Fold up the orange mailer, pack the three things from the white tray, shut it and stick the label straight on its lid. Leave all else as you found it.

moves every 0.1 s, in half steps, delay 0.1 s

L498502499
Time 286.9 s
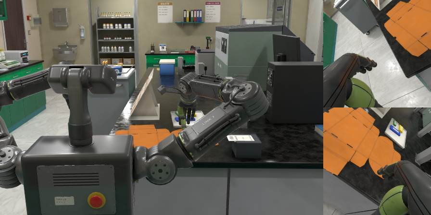C515 R522603580501600501497499600096t515488623i521606624m504606625r487607622l472604602e564556490 L417592580500600501503501400096t515512623i521394624m504394625r487393622l472396602e347569537

R500498500 L498498499
R498492499e500490500 L500490500e500488500
R499480498e500476500 L501480498e500476500
R499470498e500466500 L501470498e500468500
R500462500e500462500 L498462499e500462500
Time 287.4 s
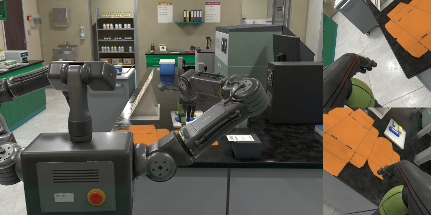C515 R522599580501600500497500600096t515488623i521606624m504606625r487607622l472604602e564552490 L417588580500600501503501400096t515512623i521394624m504394625r487393622l472396602e347564537

R500452500e498458499 L498452499e502456501
R498450499e498456499 L498450499e502456499
R498456499e498458499 L500456500e502458501
R500462500e500460500 L500462500e500460500
R500464500e502462501 L500466500e500462500
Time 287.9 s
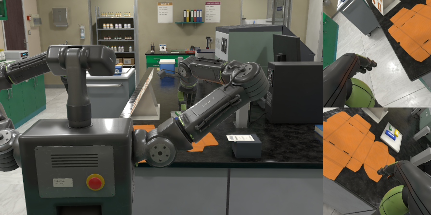C515 R522586580501600500497500600096t515488623i521606624m504606625r487607622l472604602e563540490 L417575580500600501503501400096t515512623i521394624m504394625r487393622l472396602e347552537

R498462499e500462500 L498464499e500462500
R499464498e500462500 L499464498e500462500
R499460498e500460500 L499460498e500460500
R500462500e500460500 L500462500e500460500
R500464500e500462500 L500466500e500462500
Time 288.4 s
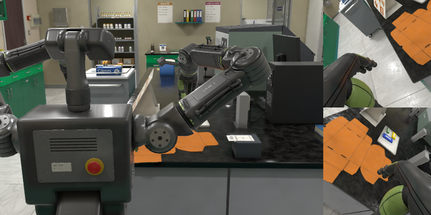C515 R522575580501600501497500600096t515488623i521606624m504606625r487607622l472604602e563529490 L417564580500600501503501400096t515512623i521394624m504394625r487393622l472396602e347542537

R498464499e500462500 L498464499e500462500
R499464498e500462500 L499462498e500462500
R499462498e500462500 L499462498e500462500
R500462500e500462500 L501464498e500462500
R500462500e500462500 L500464500e500462500
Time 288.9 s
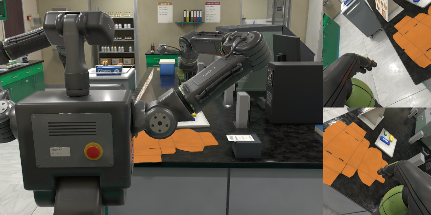C515 R522565580501600500497500600096t515488623i521606624m504606625r487607622l472604602e563519490 L417554580500600501503501400096t515512623i521394624m504394625r487393622l472396602e347531537

R498466499e502462501 L498466499e500462500
R499464498e502460501 L498464499e500462500
R499460498e500458500 L499460498e500458500
R501462498e500458500 L499460498e500460500
R501470498e502462501 L499468498e498462501
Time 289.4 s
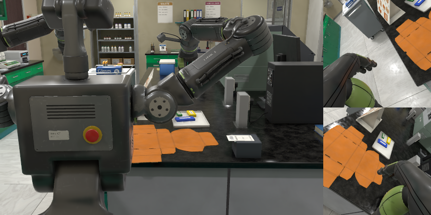C515 R522554580501600500497500600096t515488623i521606624m504606625r487607622l472604602e563508490 L417543580500600501503501400096t515512623i521394624m504394625r487393622l472396602e347520537

R498480499e501472502 L500482500e498472501
R498492499e501486502 L500494500
L499500498
hold
hold
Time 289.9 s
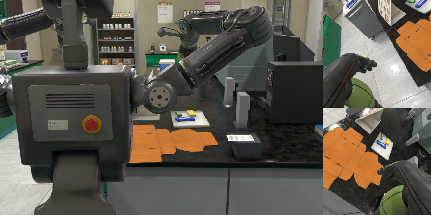C515 R522552580501600500497500600096t515488623i521606624m504606625r487607622l472604602e564504490 L417541581500600501503501400096t515512623i521394624m504394625r487393622l472396602e346516537

hold
hold
B500502498
B501505495
B503510491
B505515486
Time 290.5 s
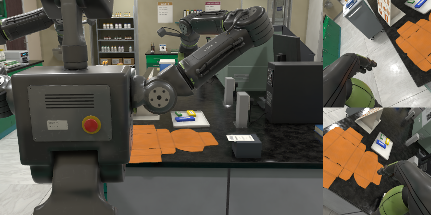C515 R522551579501600500498500600096t515488623i521606624m504606625r487607622l472604602e562504489 L417540581500600501502501400096t515512623i521394624m504394625r487393622l472396602e345516539

B506520481
B507524477
B508528474
B509532470
B511536466
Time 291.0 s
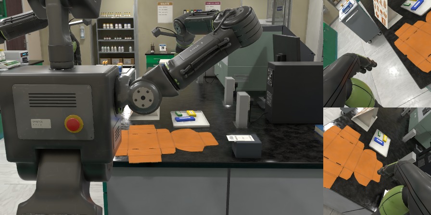C515 R518551576501600500507500600096t515488623i521606624m504606625r487607622l472604602e549504482 L414540587500600501493501400096t515512623i521394624m504394625r487393622l472396602e338516551

B512540463
B513543459
B514547455
B516550452
B517553450
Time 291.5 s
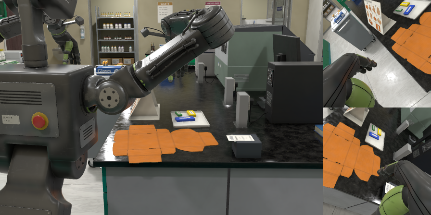C515 R511551571501600500522499598096t515488623i521606624m504606625r487607622l472604602e525504473 L409540597500600501478501402096t515512623i521394624m504394625r487393622l472396602e328516576

B518556448
B519559444
B519561442
B520562441
B521564439
